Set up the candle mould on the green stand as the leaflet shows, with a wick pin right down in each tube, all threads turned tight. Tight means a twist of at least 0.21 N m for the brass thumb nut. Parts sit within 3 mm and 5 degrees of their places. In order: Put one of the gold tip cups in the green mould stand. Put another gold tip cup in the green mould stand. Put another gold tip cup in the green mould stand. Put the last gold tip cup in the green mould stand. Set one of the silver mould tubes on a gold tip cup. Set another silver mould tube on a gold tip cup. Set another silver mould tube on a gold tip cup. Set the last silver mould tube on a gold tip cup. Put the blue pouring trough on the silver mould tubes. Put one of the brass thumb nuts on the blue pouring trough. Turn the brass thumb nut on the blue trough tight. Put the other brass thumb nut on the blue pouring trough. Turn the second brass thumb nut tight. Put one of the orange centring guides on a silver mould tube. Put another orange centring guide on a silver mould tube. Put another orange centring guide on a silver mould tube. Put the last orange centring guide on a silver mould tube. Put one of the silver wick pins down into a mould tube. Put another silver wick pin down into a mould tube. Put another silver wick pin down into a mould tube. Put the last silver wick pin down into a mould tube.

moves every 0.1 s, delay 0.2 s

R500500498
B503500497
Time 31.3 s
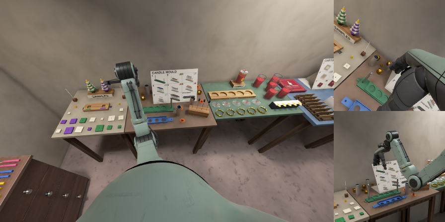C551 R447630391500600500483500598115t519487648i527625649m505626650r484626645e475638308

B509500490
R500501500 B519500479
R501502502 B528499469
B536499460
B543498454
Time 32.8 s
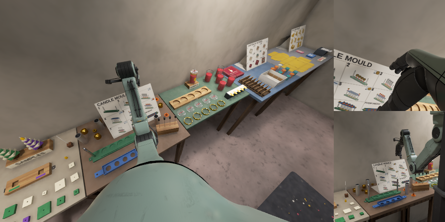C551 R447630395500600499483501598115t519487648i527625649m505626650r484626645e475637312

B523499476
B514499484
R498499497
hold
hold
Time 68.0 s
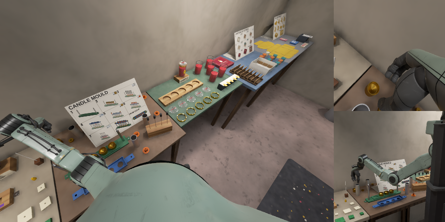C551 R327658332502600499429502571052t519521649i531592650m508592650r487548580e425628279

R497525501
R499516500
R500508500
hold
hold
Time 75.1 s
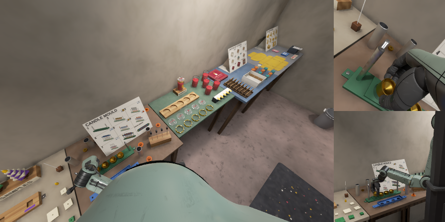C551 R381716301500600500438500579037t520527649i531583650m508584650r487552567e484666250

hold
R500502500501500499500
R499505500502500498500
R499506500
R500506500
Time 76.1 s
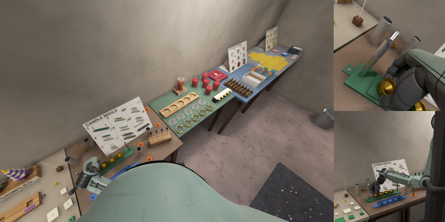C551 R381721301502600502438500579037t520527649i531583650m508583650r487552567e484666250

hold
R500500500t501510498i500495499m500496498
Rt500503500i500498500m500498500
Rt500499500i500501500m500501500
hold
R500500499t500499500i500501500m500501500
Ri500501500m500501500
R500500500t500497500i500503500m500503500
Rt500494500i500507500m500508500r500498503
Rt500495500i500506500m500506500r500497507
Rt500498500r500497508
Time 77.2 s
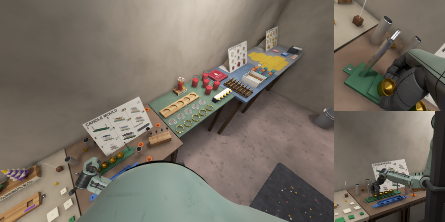C551 R381721301502600502438500579044t519524649i531587650m508587650r487552567e484666250

R500496500r500498507
R500489500r500500505
R501481501t500504500i500497500m501497500r500500504
R502474503i499499500m501499500
R506469509t501507499i499497499m500497499r500500499
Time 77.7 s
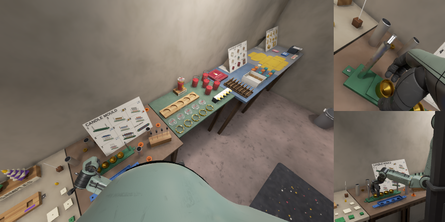C551 R381717301502600502438500579052t519521649i531592650m508592650r487548578e484666250

R511465518t500501500i500498500m500498500r500500501
R516463525t500503500i500498500m500498500r500500501
R520464530t500498500i500501500m500500501
R522467533t500499500i500499500m500499500
R523469534500500500500
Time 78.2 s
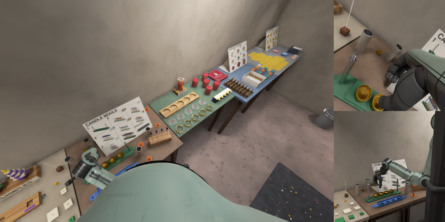C551 R389697311501600502438500579043t520526649i530588650m508588650r487548580e483665252

R524471536
R525475538
R526481540
R528488541
R531493540
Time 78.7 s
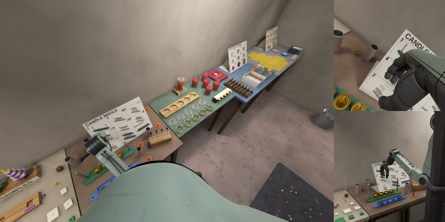C551 R401683330501600501438499579044t520525649i531587650m508588650r487548580e482665258

R535498536500500500500
R539500533
R543500529500501500500
R545500526
R546500523
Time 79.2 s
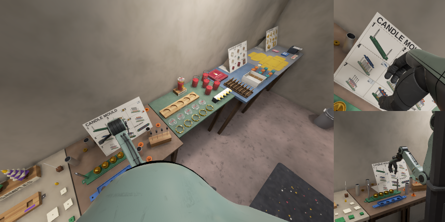C551 R422681351500600501438500579044t520525649i531587650m508588650r487548580e485664266

R547501522500500500500
R547503522
R546506522
R545511522
R540517519
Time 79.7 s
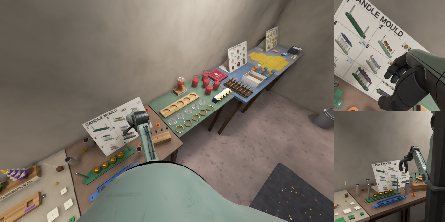C551 R448682364499600500438499579044t520525649i531587650m508588650r487548580e491664269

R530524514
R519527508
R509523503
R502514501
R500506501
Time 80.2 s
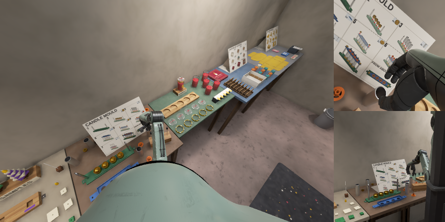C551 R462693370500600500438500579044t520525649i531587650m508588650r487548580e495664269

R500501500500500500500
hold
hold
R500507500
R500513499
R500516499
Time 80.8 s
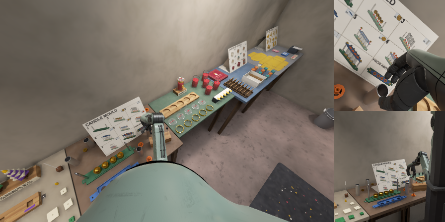C551 R463696371500600500438500579044t520525649i531587650m508588650r487548580e495664268

R500515499t500501500i500499500m500498500
R500513499t500505500i500496500m500495500
R500510500i500496500m500495500
R500506500t500504500i500496500m500495500
Rt500504500i500496500m500495500
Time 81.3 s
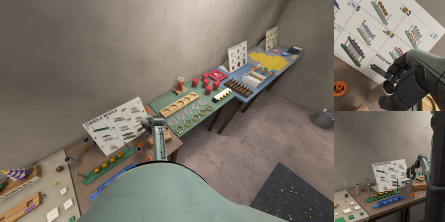C551 R463704370500600500438500579039t520527649i531585650m508584650r487548580e495665266

Ri500496500m500499500
Rt500499500i500496500
Rt500503499i500499500m500498499
Rt500509498i499497499m500494498r500500497
Rt501512498r500500496
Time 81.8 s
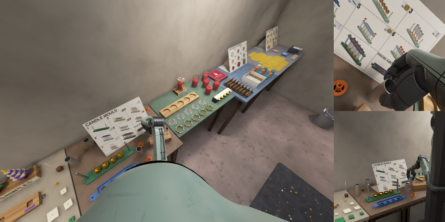C551 R463705370500600500438500579033t520529649i531580650m508582650r487548580e495665266

Rt501512498i499495499m500494499
Rt501512498m500493498r500500496
hold
R500499500r500500497
R499492500r500501497
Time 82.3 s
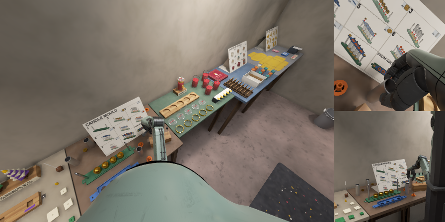C551 R463705370500600500438500579031t520531649i530581650m508581650r487548575e495665266

R499483500
R496472499r500501497
R491464497t501512497i500494498r500501497
R485458495t501514496m499492497r500501497
R481456494499499500500t501516496i499493498m499491497r500501498
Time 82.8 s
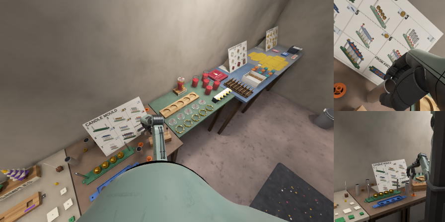C551 R461696370500600501439499579031t520531649i530580650m509581650r487550570e495664268

R477455493t501517496i499493498r500502498
R474456492499498500500
R471458491
R468462490500498500500
R463470488500498500500
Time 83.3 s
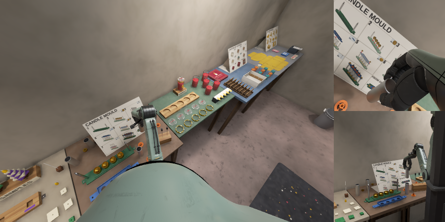C551 R451674367500600500437500578030t520531648i531580649m508580650r487552567e491662275

R459479484499497500500
R461489475499497500500
R466496466500497501500
R472499459500497501500
R476500455500497500500
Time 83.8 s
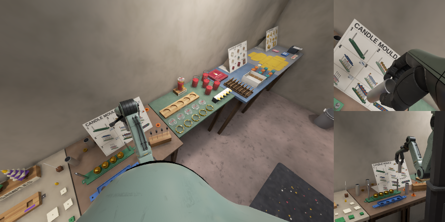C551 R429660356501600500434500575030t520531648i531580649m508580650r487552567e481660277

R479502454499497500500
R481507456499497501500
R484520463499497501500
R489532472
R495542485
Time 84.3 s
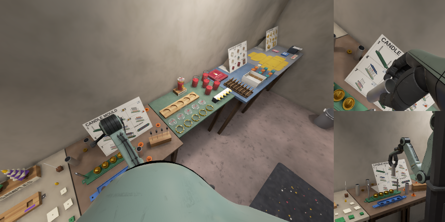C551 R418661334500600501430500572030t520531648i531580649m508580650r487552567e481663266

R498547496
R500544501
R501538501
R501527501
R500517500
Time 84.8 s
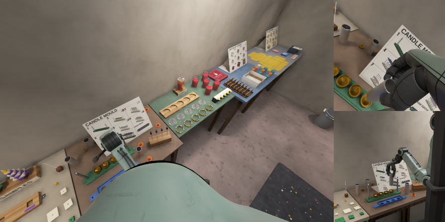C551 R414685326500600499429500570030t520531648i531580649m508580650r487552567e492666251

R500508500
hold
hold
hold
R500505501501500499500
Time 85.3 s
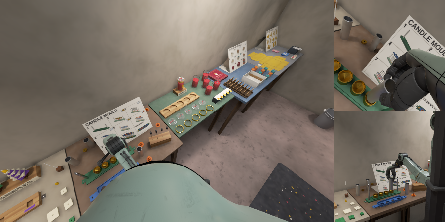C551 R414692326500600500429500570030t520531648i531580649m508580650r487552567e494667250

R500509501502499498500
R500509500
R501507500501500500500
R501507500
R500506500
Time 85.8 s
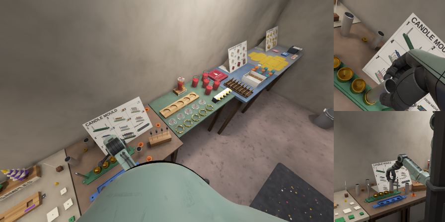C551 R415696327501600502429500570030t520531648i531580649m508580650r487552567e494667249

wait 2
Rt501512497i499494499m500493497
Rt500504499i500498499m500498499
Rt500499500i500501500m500501500
hold
Ri500501500m500501500
Rt500499500i500501500m500501500
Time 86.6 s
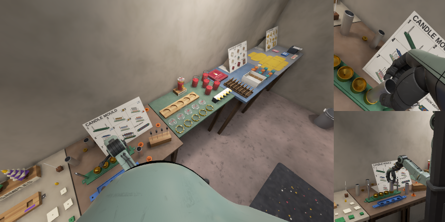C551 R415697327501600502429499570032t520530649i531581649m508581650r487552567e495667248

Rt500497500i500503500m500503500
Rt500494500i500506500m500507500r500498504
Rt500495500m500505500r500497507
Rt500498500r500497509
R500495500r500498508
R500488500
R501481500r500500503
